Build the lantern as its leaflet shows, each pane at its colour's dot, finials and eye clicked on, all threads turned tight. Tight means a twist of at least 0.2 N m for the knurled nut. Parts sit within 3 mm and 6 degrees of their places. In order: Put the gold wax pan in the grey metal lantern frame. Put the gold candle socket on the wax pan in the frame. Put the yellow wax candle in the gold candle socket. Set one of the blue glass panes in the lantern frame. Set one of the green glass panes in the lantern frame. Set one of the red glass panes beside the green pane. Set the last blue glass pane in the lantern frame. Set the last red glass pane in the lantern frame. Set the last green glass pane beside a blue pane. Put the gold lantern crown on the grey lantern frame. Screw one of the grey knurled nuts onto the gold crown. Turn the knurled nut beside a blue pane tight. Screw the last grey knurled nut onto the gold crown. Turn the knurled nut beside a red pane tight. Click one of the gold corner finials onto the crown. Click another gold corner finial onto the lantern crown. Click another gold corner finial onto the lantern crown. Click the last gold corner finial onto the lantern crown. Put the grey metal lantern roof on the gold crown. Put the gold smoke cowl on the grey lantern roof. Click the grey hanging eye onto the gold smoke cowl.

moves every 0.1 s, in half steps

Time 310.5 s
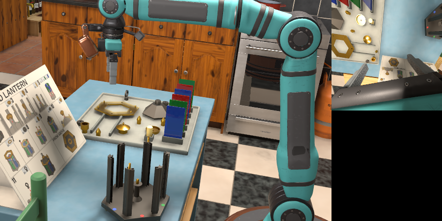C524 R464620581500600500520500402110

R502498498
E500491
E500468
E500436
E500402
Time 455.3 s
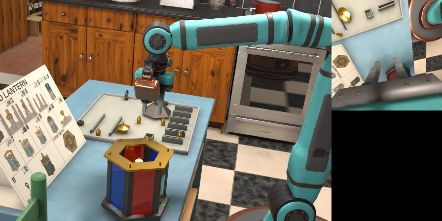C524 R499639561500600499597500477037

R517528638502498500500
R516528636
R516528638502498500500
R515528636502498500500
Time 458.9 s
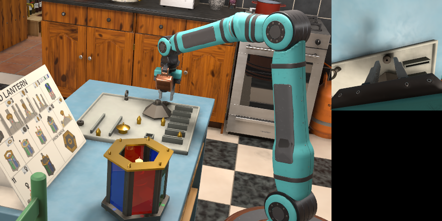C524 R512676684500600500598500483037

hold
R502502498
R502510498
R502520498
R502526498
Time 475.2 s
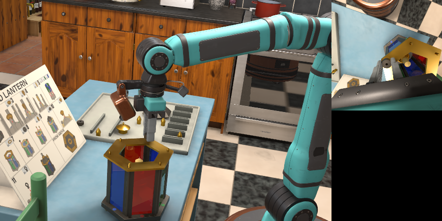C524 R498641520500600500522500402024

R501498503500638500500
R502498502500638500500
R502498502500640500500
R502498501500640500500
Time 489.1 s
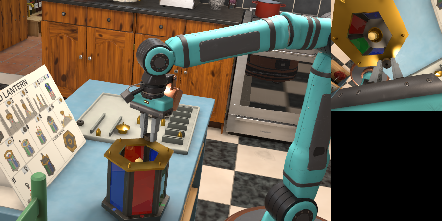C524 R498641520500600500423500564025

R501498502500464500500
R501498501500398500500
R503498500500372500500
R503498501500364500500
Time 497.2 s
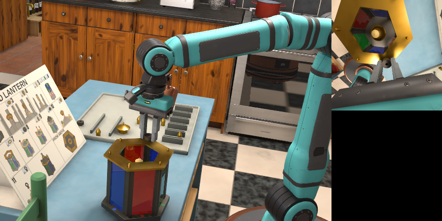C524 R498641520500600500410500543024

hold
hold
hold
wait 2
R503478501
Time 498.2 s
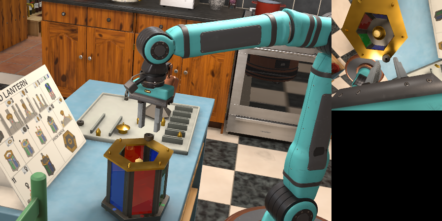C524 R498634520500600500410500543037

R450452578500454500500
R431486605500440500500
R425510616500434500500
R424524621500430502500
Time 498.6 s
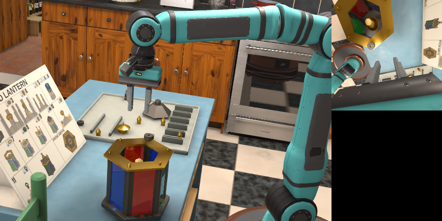C524 R488627535501600499401501514037

R424530621500430502500
R424530621502430502500
R423530621502430502500
R425530619502430502500
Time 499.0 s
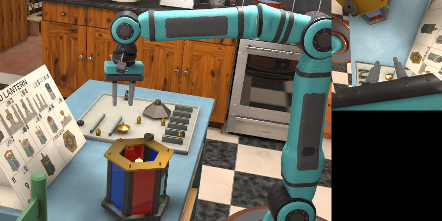C524 R475632555501600499404500473037

R425532620502430501500
R425530619502430501500
R422532620502430501500
R422530619501430503500
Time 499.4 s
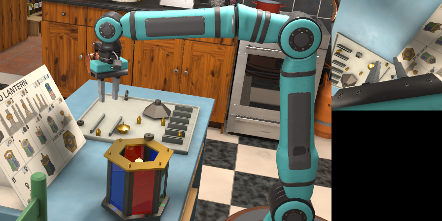C524 R462637575501600500422500437037

R424532619502430501500
R424530619501430501500
R424530619501432502500
R424532617501432502500
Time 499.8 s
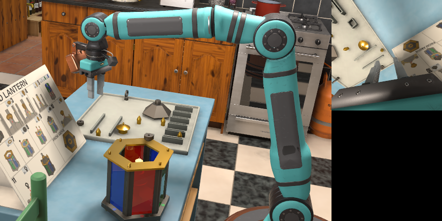C524 R448643595501600500454500411037

R425536616501432502500
R429550608501436502500
R439570597500442500500
R456596569500458500500
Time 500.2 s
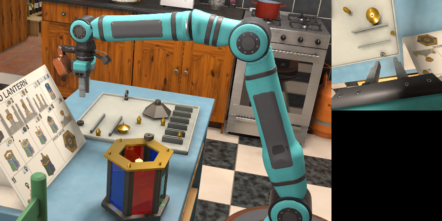C524 R436651614500600499490499401037

R476614539502476500500
R493610516502490502500
R500588504
R502562500
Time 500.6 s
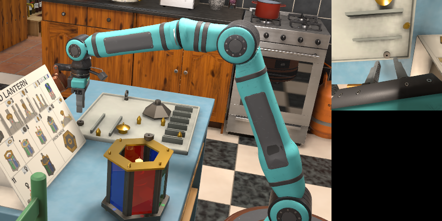C524 R433669619500600500500500400037

R502540498
R500522498
R502510498
hold
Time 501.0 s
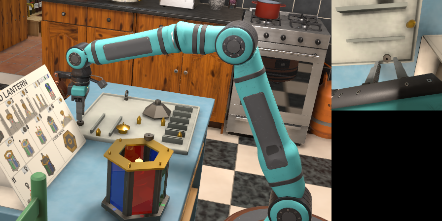C524 R433675619500600500500500400037

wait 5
R502496498
hold
hold
R502506498
R502516498
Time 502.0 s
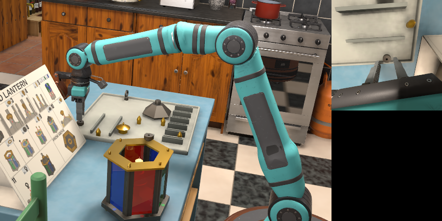C524 R433675619500600500500500400037

R502522498
R502522498
R502516498
R502510498
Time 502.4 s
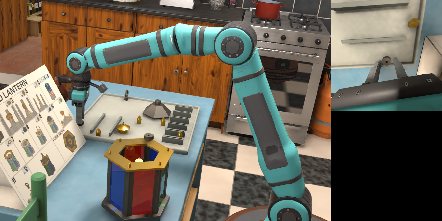C524 R433679619500600500500500400037

hold
hold
R502498500500500500463
hold
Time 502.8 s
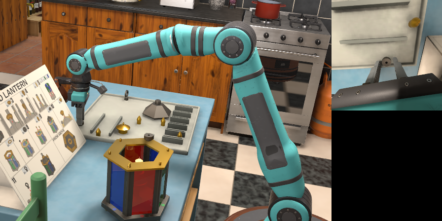C524 R433680619500600500500500400024

hold
hold
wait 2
R502478498
R502458498
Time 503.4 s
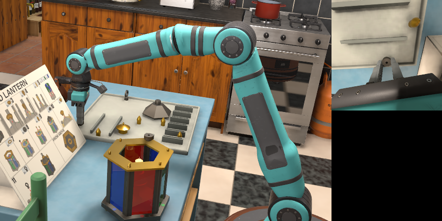C524 R433679619500600500500500400024

R502428498
R502404498
R502382500
R502370498
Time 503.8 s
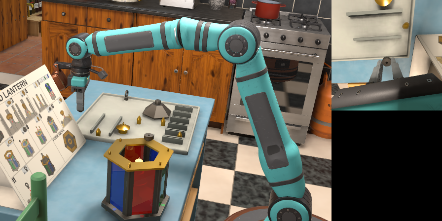C524 R433663619500600500500500400024

R502362498
R504362494500496500500
R514372472500482500500
R525388444500464500500
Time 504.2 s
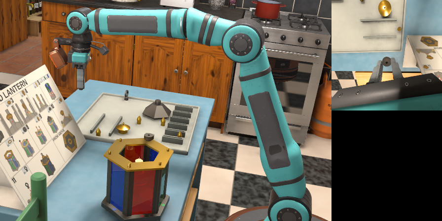C524 R433642617500600500506500400024

R537418411500446500500
R546446392500432500500
R552470379500424498500
R553480374498420499500
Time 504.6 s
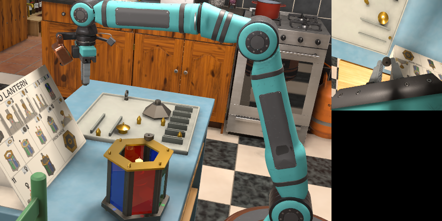C524 R441633599500600501544501410024

R553484373498420499500
R554486372498420499500
R554486371498420499500
R555486371500418500500
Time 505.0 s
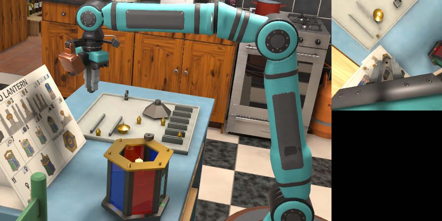C524 R449631578500600501580500440024

R554486372500418500500
R554486371498418501500
R554486372497420499500
R554488372497420499500
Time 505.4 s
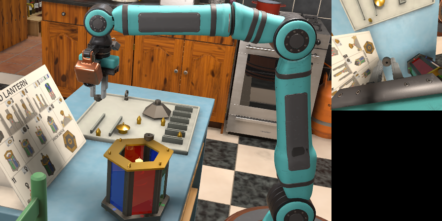C524 R458629556500600501599500483024

R555488372500420498500
R552488371500418500500
R553486370498418500500
R553486372498418500500
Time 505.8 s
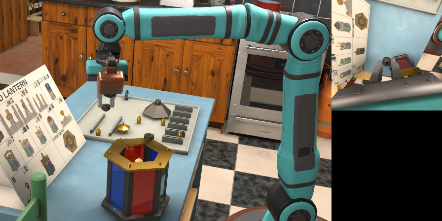C524 R467627535500600501595500530024

R553488373498420500500
R553486373498420499500
R554488372498420499500
R554488372498418499500
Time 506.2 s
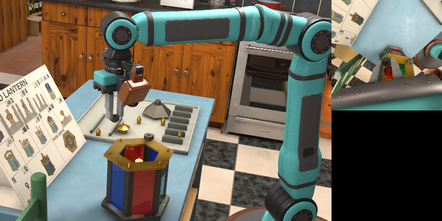C524 R475625513500600501571500570024

R553488373498418499500
R552490373499418499500
R553500373499420498500
R549514381499424498500
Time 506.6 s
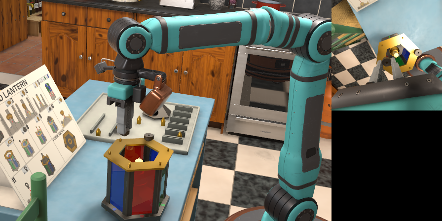C524 R484624492500600501531499595024

R539532407500440500500
R525544439498460501500
R513542471
R507534489
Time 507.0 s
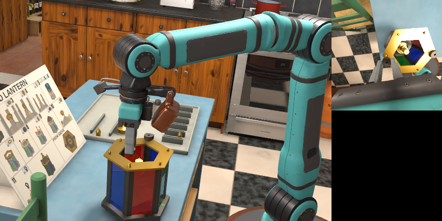C524 R488631482500600500509500600024

R504520498
R502512500
hold
hold
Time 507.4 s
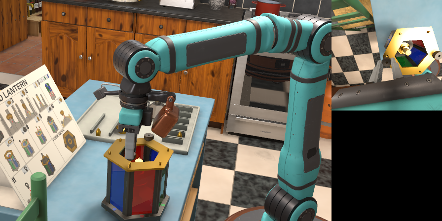C524 R488633481500600500509500600024

hold
hold
hold
R500498504
R501498506
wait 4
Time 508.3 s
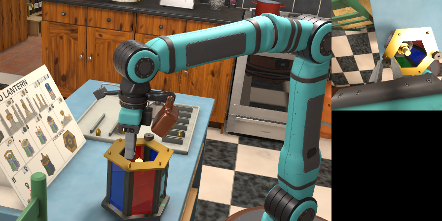C524 R488634482500600500509500600024

R502502502
R502506502
R502510502
R502510502
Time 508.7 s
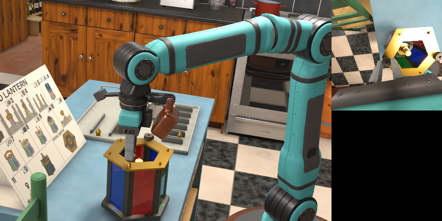C524 R488635482500600500509500600024

R502510502
R502508502498500500500
R502508502
R502508502
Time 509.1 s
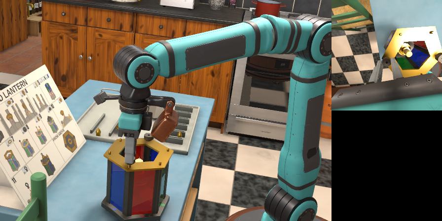C524 R488637482500600499509501600024

R502508502
R502508502
hold
R502496502
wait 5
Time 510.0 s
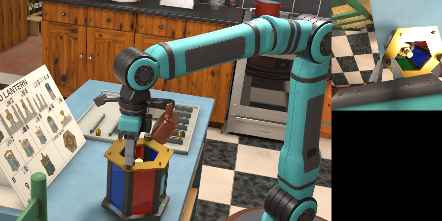C524 R488638482500600499509501600024

R502498502502544500500
R502498502502590500500
R502498502502626500500
R503498503501636498500
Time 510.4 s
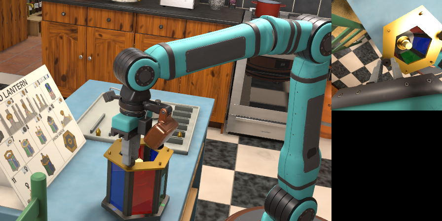C524 R488638482499600500556500583024

R502498504499640498500
R503498503500640500500
R503498503500642500500
R503498504500640500500
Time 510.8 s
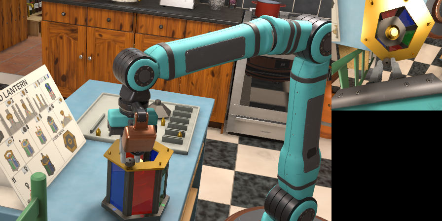C524 R488638482500600500599500516024

R501498502500640500500
R502498502500640500500
R502498502500642500500
R503498503500642500500
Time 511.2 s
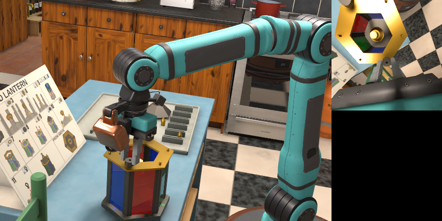C524 R488638482500600500585500447024

R502498503500640500500
R503498503500640500500
R503498502500640500500
R503498503500642500500
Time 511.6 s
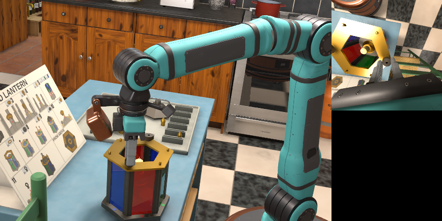C524 R488638482500600500509500400024

R502498502500642500500
R502498502500640500500
R502498502500640500500
R503498503500640500500
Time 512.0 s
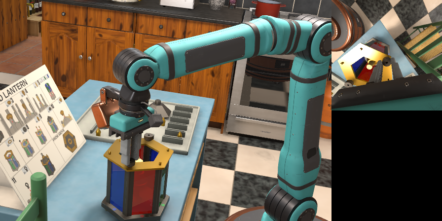C524 R488638482500600500433500426024

R502498503500640500500
R503498503500640500500
R503498502500642500500
R501498503500642500500
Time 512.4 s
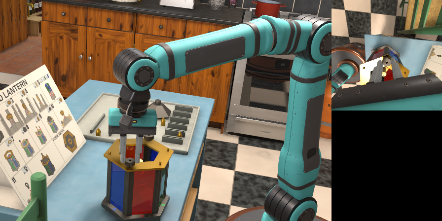C524 R488638482500600500400500498024

R502498502500642500500
R502498502500626500511
R502498501500550500500
R501498502500464500500
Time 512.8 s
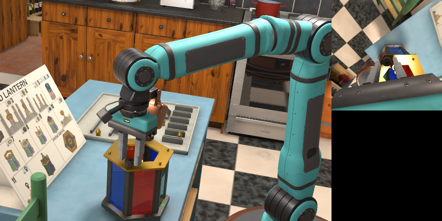C524 R488638482500600500414500552035

R501500502500398500500
R501500502500372500500
R503500501500364500500
R502498502500362500500
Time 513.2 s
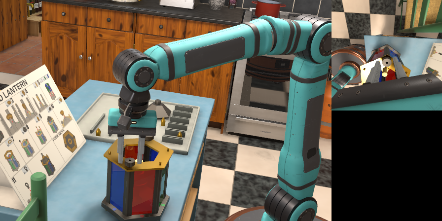C524 R488639482500600500402500483035

R502500502500362500500
R501500502500362500500
R501500503500362500500
R502498501500362500500
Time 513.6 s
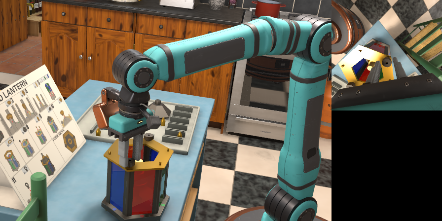C524 R488639482500600501445501417035

R501498502498362501500
R501498502498364501500
R502498501498364501500
R502500502500364500500
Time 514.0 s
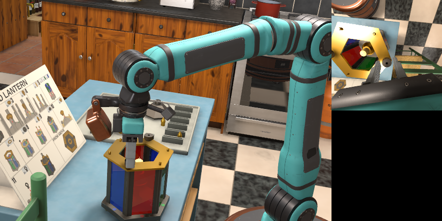C524 R488639482500600500521500402035

R502500502500362500500
R501500503500362500500
R501498503498362499500
R502498501498362499500
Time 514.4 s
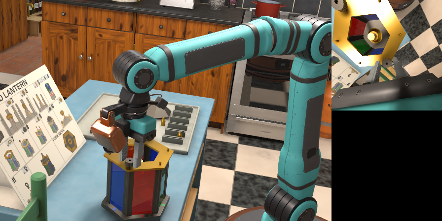C524 R488639482500600500585500448035

R501500502500364500500
R501500502500364500500
R502500501500362500500
R502498502500362500500
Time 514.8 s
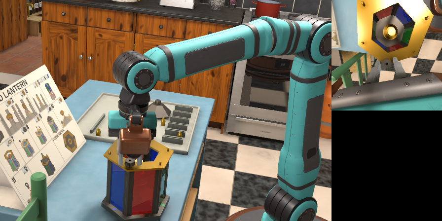C524 R488640482500600500597500525035

R502500502500362500500
R501500503500364500500
R502500501498364499500
R501498501499362499500
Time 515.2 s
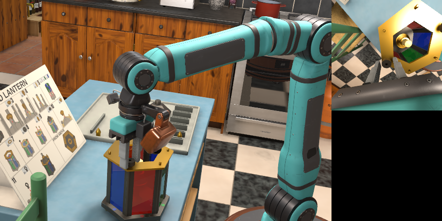C524 R488640482500600500550500587035

R501498502500362500500
R501498502500370500500
R500498502500408500500
R502498502500450500500
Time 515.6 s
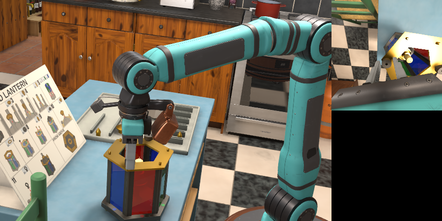C524 R488640482500600500485500599035

hold
R502498500
hold
hold
